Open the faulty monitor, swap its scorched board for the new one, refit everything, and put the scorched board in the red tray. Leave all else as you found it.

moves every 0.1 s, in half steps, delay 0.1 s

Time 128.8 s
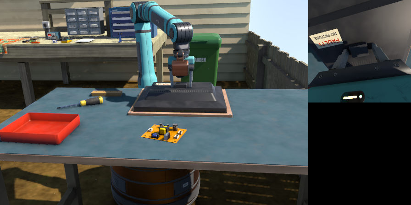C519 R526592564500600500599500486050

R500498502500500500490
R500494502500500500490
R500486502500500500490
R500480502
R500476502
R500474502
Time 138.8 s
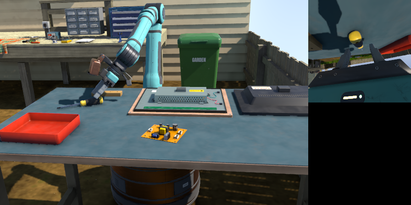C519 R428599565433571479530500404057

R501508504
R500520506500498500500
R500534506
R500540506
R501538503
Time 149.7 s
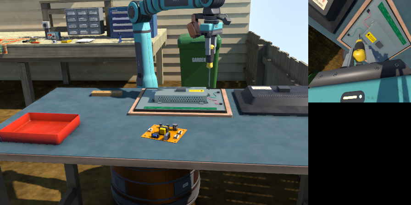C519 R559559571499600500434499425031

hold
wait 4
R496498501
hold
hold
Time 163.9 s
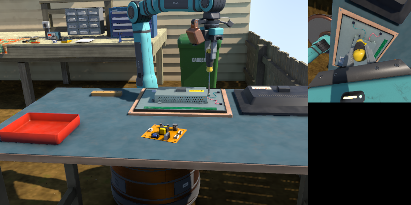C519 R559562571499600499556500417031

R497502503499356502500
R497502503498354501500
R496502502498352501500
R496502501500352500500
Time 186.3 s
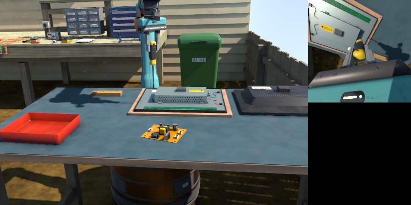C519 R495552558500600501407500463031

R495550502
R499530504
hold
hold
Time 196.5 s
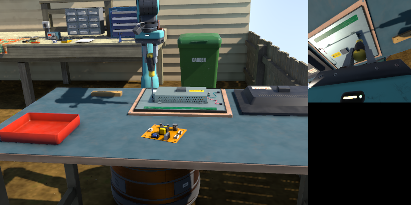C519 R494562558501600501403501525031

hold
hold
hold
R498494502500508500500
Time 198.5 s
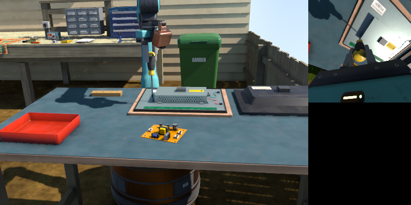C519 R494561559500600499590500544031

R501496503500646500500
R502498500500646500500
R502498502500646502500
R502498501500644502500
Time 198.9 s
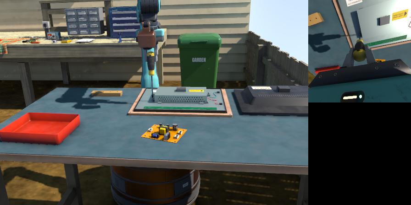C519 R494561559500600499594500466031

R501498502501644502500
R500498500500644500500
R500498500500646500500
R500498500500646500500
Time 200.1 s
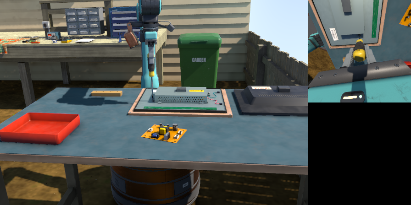C519 R494562559499600500520500402031

R499502504500354500500
R498502504500354500500
R497502503500354500500
R497502503500354500500
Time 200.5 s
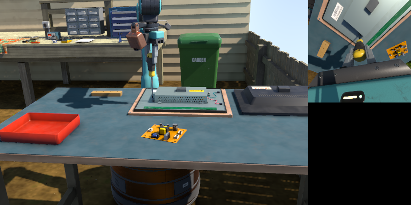C519 R494562559499600499583500445031

R496502502500352500500
R497502503500352500500
R498502502500352500500
R498502502500354500500
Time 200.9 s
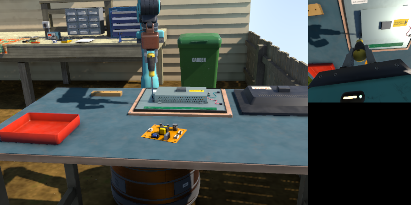C519 R494562559500600499598500521031

R497502501500354500500
R497502501500354500500
R500502500500352500500
R500502500498352501500
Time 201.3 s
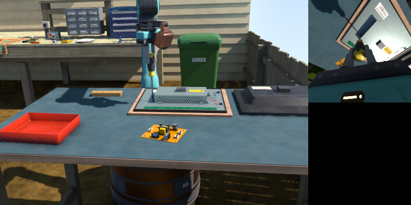C519 R494562559502600499553500585031

R500502500500352500500
R500502500500354500500
R500502500500354500500
R500502500500354502500
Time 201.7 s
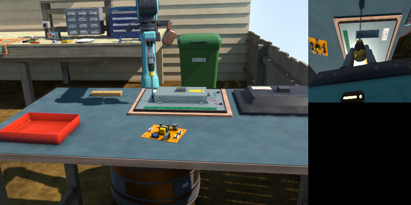C519 R494562558502600500477501597031

R502502501499352502500
R502502501499352502500
R501502501499360501500
R500502500500398500500
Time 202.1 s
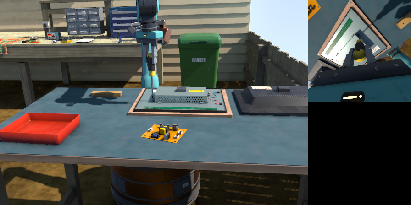C519 R494562558501600501414501551031

R500502500501440502500
hold
R500502502
hold
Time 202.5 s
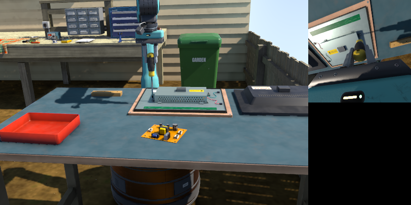C519 R494562558501600502402501519031

hold
R498494502498508500500
R498488502498522500500
R498486502498558500500
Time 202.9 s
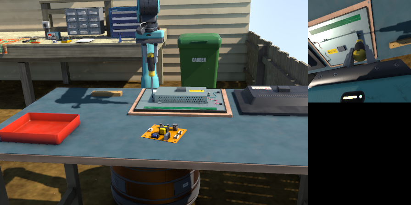C519 R494562558501600502402501520031

R499488504500596502500
R499492504500624500500
R499496503500638500500
R500498503500642500500
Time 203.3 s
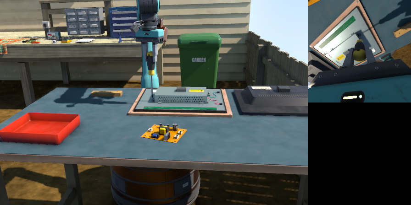C519 R494561558501600501424500565031

R499498504500644500500
R500498504498644499500
R500498504498644499500
R499498504498644500500
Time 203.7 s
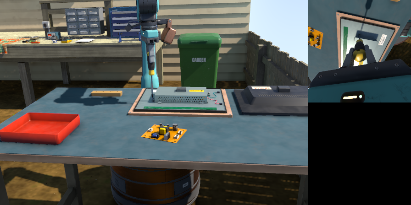C519 R494561559501600500492500600031

R500498504500646500500
R501498504500646500500
R502498504500646500500
R502498503498644501500
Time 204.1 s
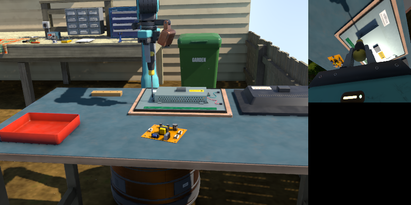C519 R494561559501600499566500575031

R503496503499644501500
R503496502500644500500
R501498503500646500500
R502498502500646500500
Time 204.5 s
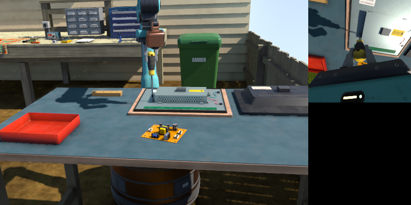C519 R494561559500600499600500506031

R500498502500646500500
R502498501498646500500
R500498500498646501500
R500498500501644502500
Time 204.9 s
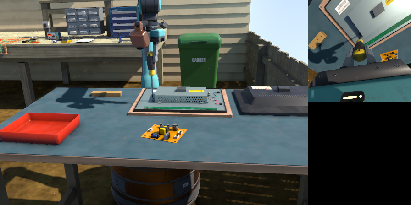C519 R494561559499600499573500432031

R500498500501644501500
R500498500500644500500
R502498501500638500500
R502504502500594500500
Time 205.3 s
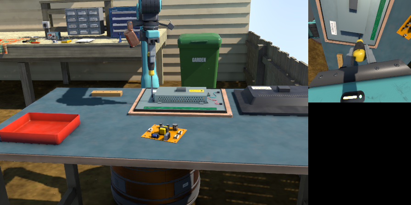C519 R494561559498600500503500400031

R500508502500538500500
R500510502500466500500
R500506502500412500500
R498502502500378500500
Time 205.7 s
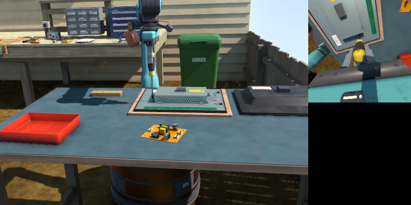C519 R494562559499600501486501401031

R498502504500362500500
R498502504500356500500
R499502504500354500500
R498502504500354500500
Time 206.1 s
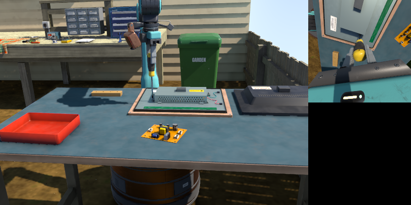C519 R494562559499600500556500417031

R497502503500354500500
R497502503500352500500
R497502504500352500500
R499502502500352500500
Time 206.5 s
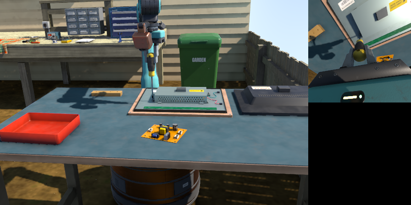C519 R494562559500600499598500482031

R498502502500354500500
R498502502500354500500
R497502501500354500500
R497502501500352500500
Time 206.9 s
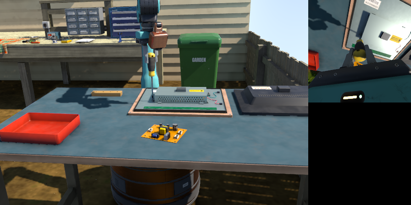C519 R494562559501600499582500557031

R499502502500352500500
R500502500500352500500
R500502500500354500500
R500502500501354502500
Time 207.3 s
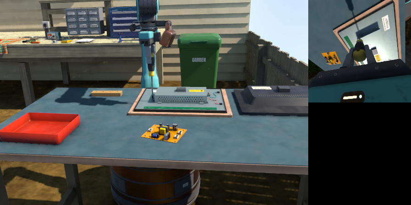C519 R494562559502600499516501599031

R500502500500354500500
R500502500500354500500
R500502500500352500500
R502502501499352502500
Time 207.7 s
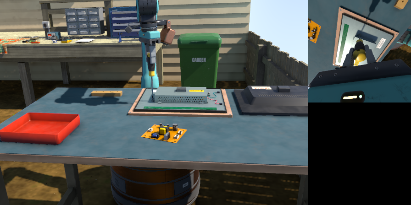C519 R494562558502600500441501581031

R501502501499360501500
R501502502500398503500
R500502500501440502500
hold
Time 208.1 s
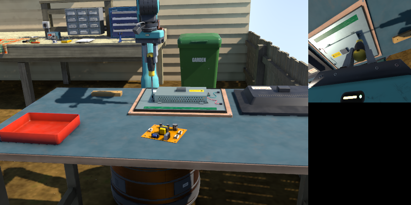C519 R494562558501600501403501525031

hold
hold
hold
R500494502498508502500
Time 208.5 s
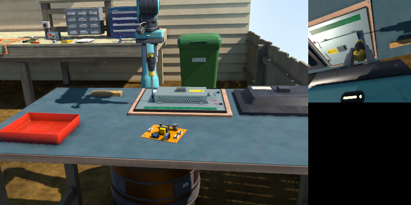C519 R494562558501600502402501518031

R498488502498522502500
R498486502498558502500
R497488505498596500500
R499492504500624500500
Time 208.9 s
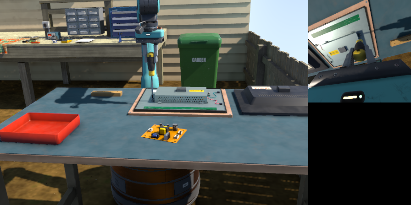C519 R494561558500600501406500535031

R500496504499638498500
R500498503499642498500
R499498504499644499500
R500498504500644500500
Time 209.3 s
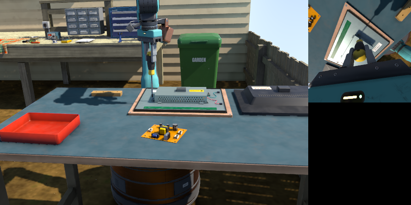C519 R494561558501600500455500589031

R499498504500644500500
R500498502500644500500
R500498504500646500500
R501498504498646500500
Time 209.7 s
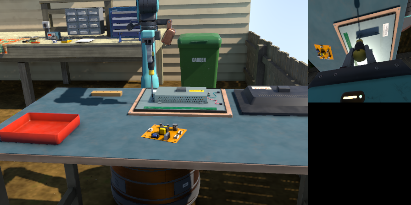C519 R493561559501600499531500595031

R502498504498646501500
R502498503498644501500
R503496503500644500500
R502498504500644500500
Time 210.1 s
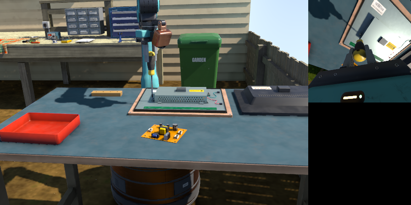C519 R494561559500600498590501544031

R501498503500646500500
R502498502500646500500
R502498502498646500500
R502498501498646500500
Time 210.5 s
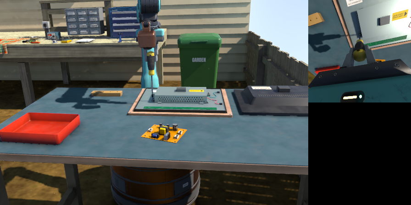C519 R494561559499600499594500466031

R501498502500646500500
R500498500500644500500
R500498500501644501500
R500498500502644501500
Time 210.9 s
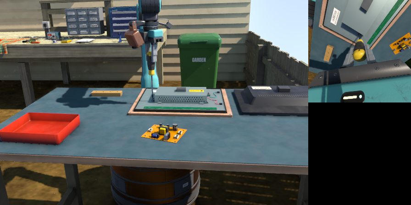C519 R494561559499600499542500409031

R500498500500638500500
R500502500500594500500
R500508502500538500500
R500508502500466500500
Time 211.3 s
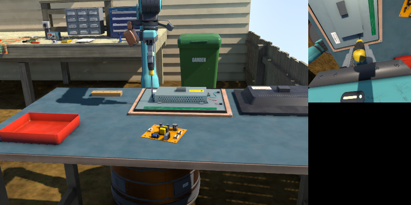C519 R494561558499600501476500403031

R500506502500412500500
R501502504498378500500
R500502504498362500500
R500502504498356500500
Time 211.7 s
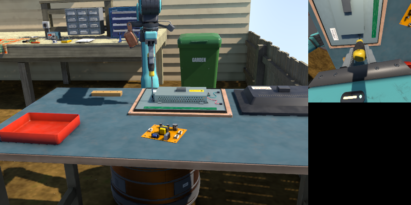C519 R494562559499600500520501402031

R499502504500354500500
R498502504500354500500
R497502503500354500500
R497502503500354500500
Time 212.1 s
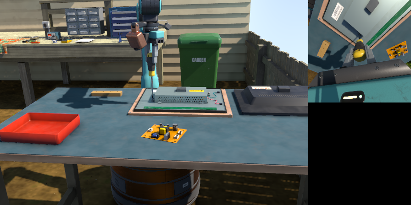C519 R494562559499600499584501445031

R496502502500354500500
R498502501500354500500
R498502502500352500500
R498502502500352500500
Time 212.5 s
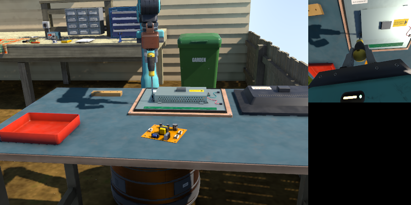C519 R494562559500600499598500521031

R497502501500354500500
R497502501500354500500
R499502502500354500500
R500502500500354500500
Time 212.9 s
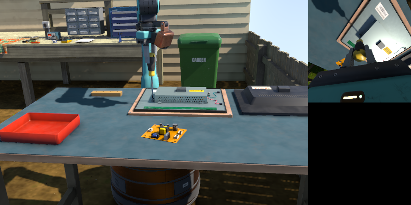C519 R494562559501600499553500585031

R500502500500354500500
R500502500501352502500
R500502500500352502500
R500502500500352502500
